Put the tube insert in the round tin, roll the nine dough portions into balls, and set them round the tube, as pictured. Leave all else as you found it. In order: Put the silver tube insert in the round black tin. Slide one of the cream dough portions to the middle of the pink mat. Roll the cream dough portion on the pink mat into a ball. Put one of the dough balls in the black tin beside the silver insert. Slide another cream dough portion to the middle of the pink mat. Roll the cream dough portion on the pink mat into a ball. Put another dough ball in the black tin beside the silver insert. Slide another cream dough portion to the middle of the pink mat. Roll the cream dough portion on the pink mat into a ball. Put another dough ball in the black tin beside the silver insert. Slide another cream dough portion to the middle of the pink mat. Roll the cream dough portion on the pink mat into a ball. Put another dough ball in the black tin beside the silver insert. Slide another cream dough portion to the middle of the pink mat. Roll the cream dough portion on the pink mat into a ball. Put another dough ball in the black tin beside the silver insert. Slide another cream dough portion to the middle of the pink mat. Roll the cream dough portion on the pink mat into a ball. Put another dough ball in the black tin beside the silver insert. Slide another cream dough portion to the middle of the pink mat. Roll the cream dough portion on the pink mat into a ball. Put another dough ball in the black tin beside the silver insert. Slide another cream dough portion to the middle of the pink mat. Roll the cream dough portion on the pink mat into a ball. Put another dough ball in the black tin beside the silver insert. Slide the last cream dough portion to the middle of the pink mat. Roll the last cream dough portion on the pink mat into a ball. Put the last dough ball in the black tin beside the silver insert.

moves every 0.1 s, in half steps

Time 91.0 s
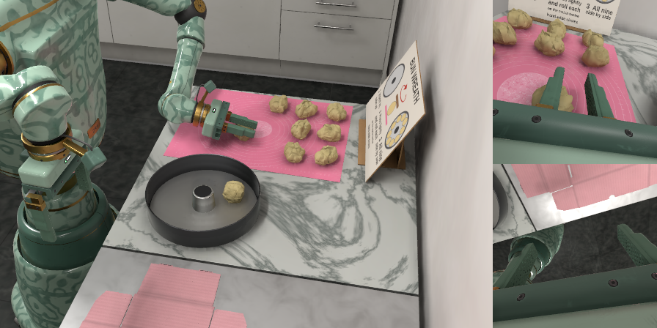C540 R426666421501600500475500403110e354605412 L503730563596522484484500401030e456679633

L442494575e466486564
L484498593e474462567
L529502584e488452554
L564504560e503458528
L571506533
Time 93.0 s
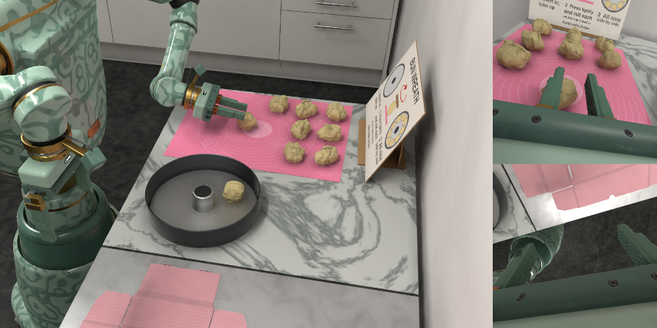C540 R426667421501600500475500403110e354605412 L498725577597521485484500401030e452673645

L509530515
L508518521
L520502539
L550500550e505464519
L580506543e515466504
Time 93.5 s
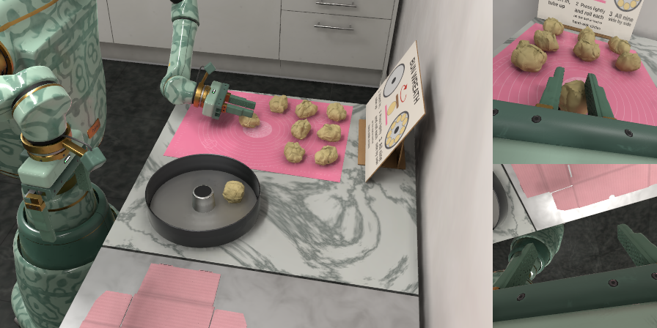C540 R426666421501600500475500403110e354605412 L505729586597521484484500401030e452669648

L592510509e528482481
L590512473e536500457
L568514438e539518439
L537512414e534528430
L489502408e521532441
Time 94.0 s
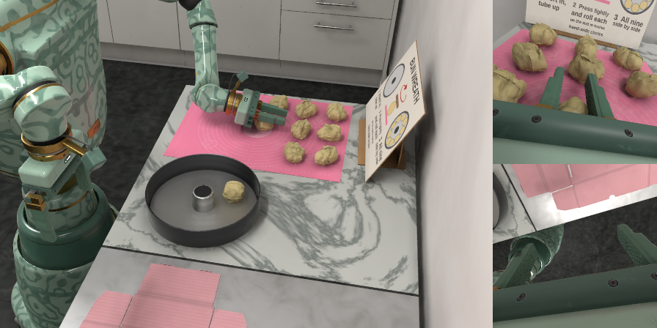C540 R426667421501600500475500403110e354605412 L525732576597521484484500401030e461670636

L447492421e503530462
L415488450e488530488
L400488484
L407490525
L421492558
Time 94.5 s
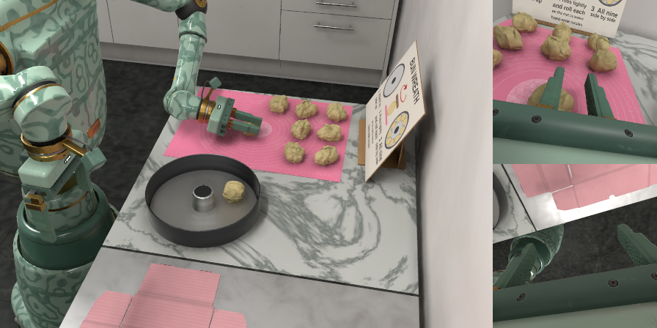C540 R426667421501600500475500403110e354605412 L507729566596522484484500401030e457676636

L456494581
L497498594e478458562
L544504580e496452540
L579508555
L595510517
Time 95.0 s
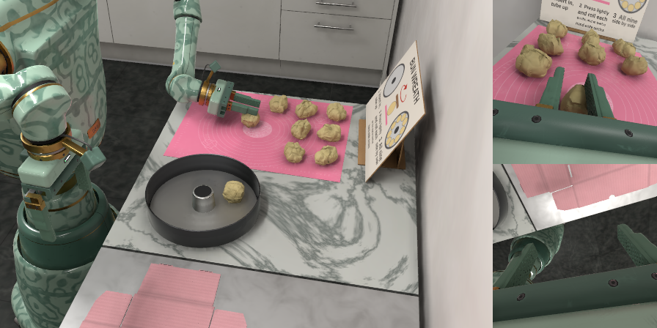C540 R426666421501600500475500403110e354605412 L508729588597521484484500401030e453667648

L593510481
L575512443
L546512417e540524428
L500502409e528526436
L458492415e511530455
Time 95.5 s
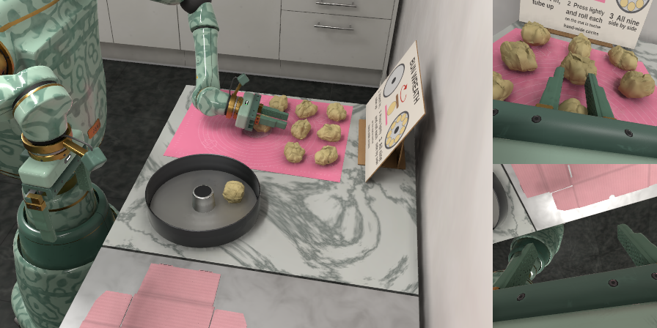C540 R426667421501600500475500403110e354605412 L525732575597521484484500401030e462671634

L422488443e492530483
L402488475e477530508
L403490519e466518533
L414492553e462504553
L451494579e466482564
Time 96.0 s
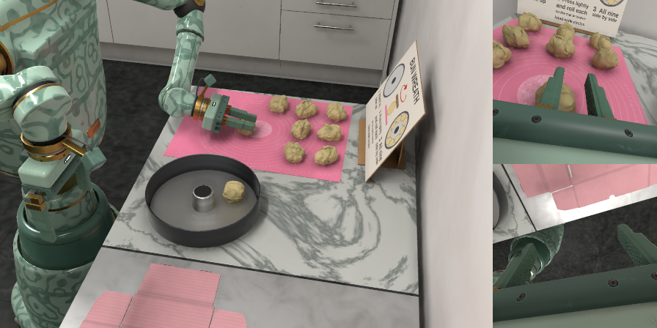C540 R426667421501600500475500403110e354605412 L501729570596522484484500401030e456676638

L489500593e472464564
L534502584e486456548
L572504561e501460522
L593508527e518476493
L595510491e534494467
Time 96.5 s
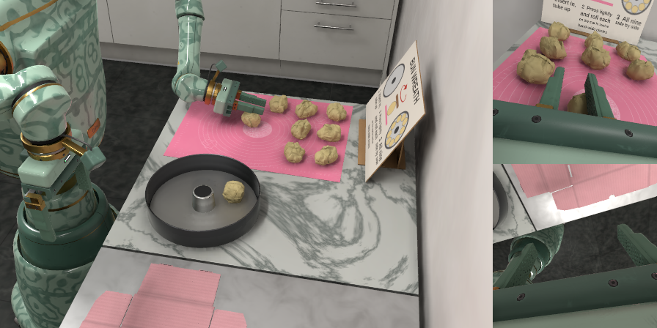C540 R426666421501600500475500403110e354605412 L513730588597521484484500401030e454667647

L580512451e541512444
L555510421e538522431
L508502410e525528437
L463494413e512532453
L432492440e496530479
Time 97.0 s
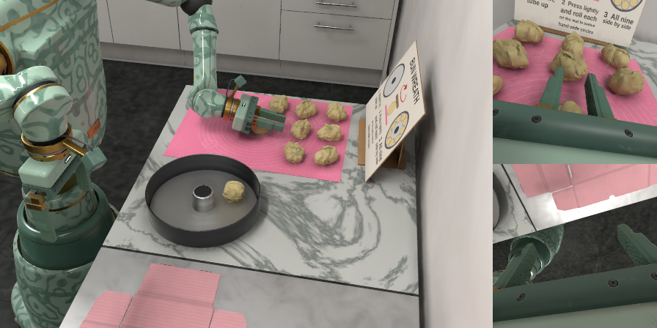C540 R426667421501600500475500403110e354605412 L523731572596521484484500401030e462672632

L419492472
L432492497
L453492508
L476478505
L487466501
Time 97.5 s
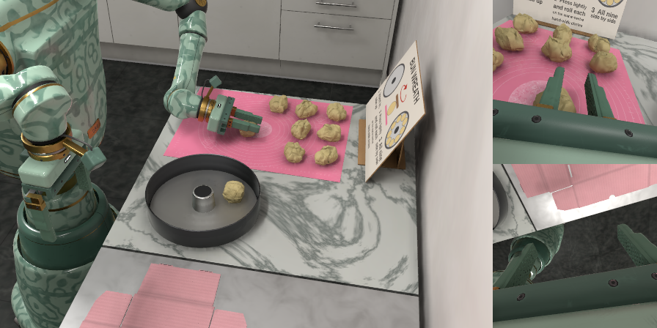C540 R426667421501600500475500403110e354605412 L507728567596522484484500401030e458675635

L459474495
L427488493e481524503
L444496493e487520499
L479498498
hold
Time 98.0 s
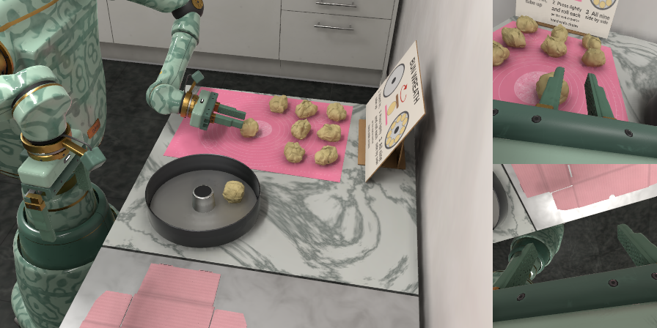C540 R426666421501600500475500403110e354605412 L496724565596521484484500401030e455678636

hold
L532508507
L564514512
L579516514
L572518515
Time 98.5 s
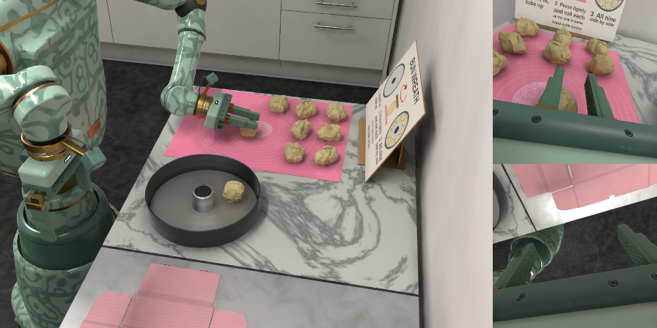C540 R426666421501600500475500403110e354605412 L507727568597521485484500401030e458675636

L544524510e513492486
L513528501
L492516479
L478500460
L451490453
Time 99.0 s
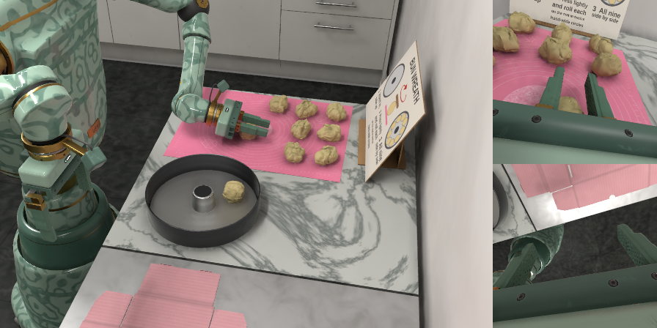C540 R426666421501600500475500403110e354605412 L511731564597521484484500401030e460676631

L420490459
L405490488e474534504
L405492523e467522527
L426498562e465502552
L455500585e470480565
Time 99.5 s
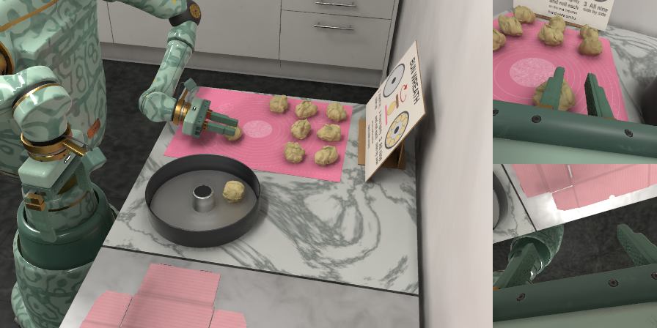C540 R426667421501600500475500403110e354605412 L489728566596521484484500401030e453682636

L500502591e483456565
L543500582
L577502555
L594508520
L595510482
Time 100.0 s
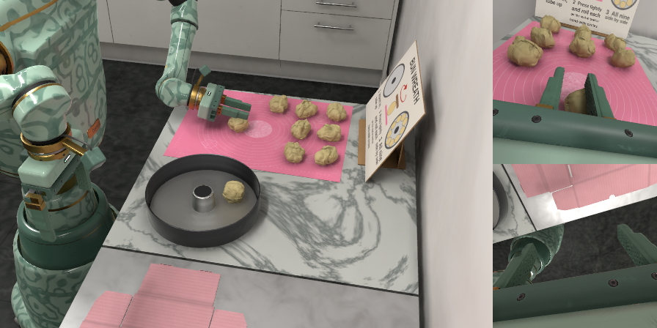C540 R426666421501600500475500403110e354605412 L502729582597521484484500401030e453671646

L578508449e541504446
L545506421e538518431
L507502407e525532430
L461498418e508540447
L426492438
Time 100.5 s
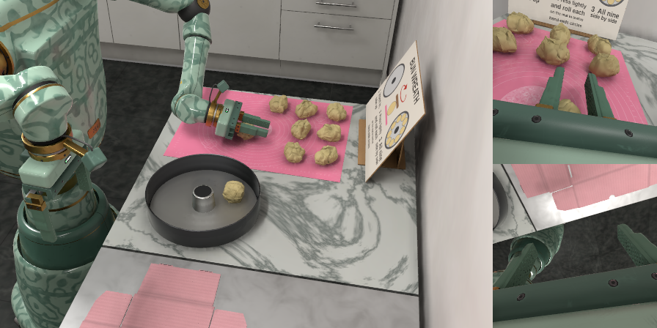C540 R426667421501600500475500403110e354605412 L510731563597521485484500401030e460677630

L406490475
L402490510
L417492547
L439494576e468486560
L481496590e481460566
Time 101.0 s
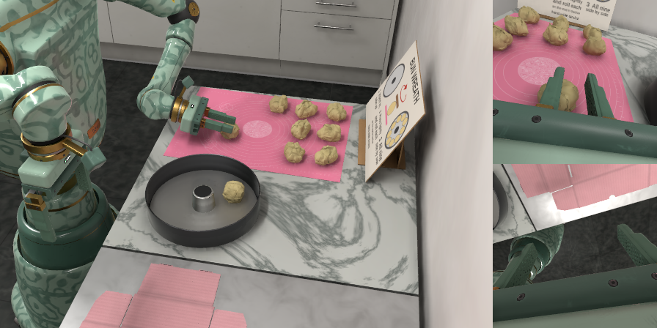C540 R426666421501600500475500403110e354605412 L488728568596522484484500401030e452682638

L527498590e492446560
L565504567e506448537
L588508538e518460510
L595510497e530480480
L586510463e537500455
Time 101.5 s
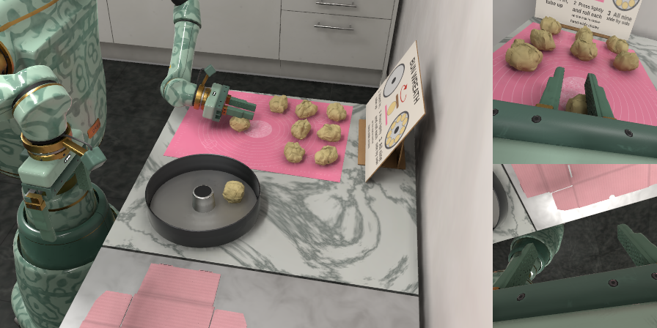C540 R426666421501600500475500403110e354605412 L503729582597521484484500401030e455670644

L558510431e536518437
L525508411e529530427
L479500411e513538440
L440490427e496540459
L413488460e481538488
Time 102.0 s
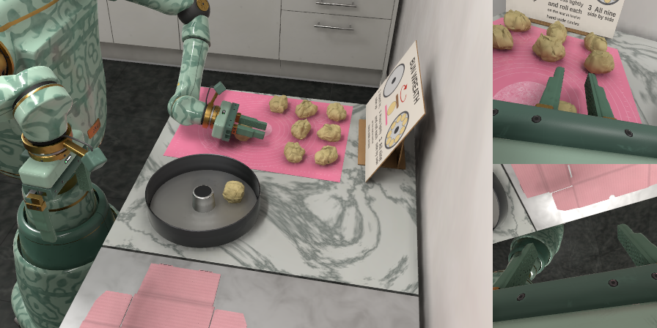C540 R426667421501600500475500403110e354605412 L508730561596521485484500401030e460678629

L400488494e469534511
L408490532e463520536
L428492563e463500556
L466496585e474474567
L509498591e485454565
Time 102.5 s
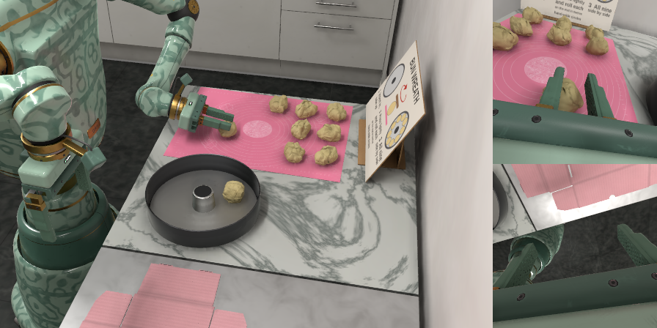C540 R426666421501600500475500403110e354605412 L488728571596521484484500401030e452680640

L547502572e498450545
L567506546e511458520
L561506520
L542500503
L520484500
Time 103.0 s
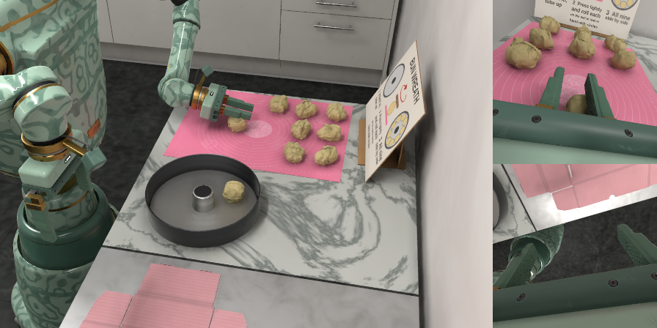C540 R426667421501600500475500403110e354605412 L502729582596521484484500401030e454671645

L502470496
L471476477
L446488458
L433494448
L439496450
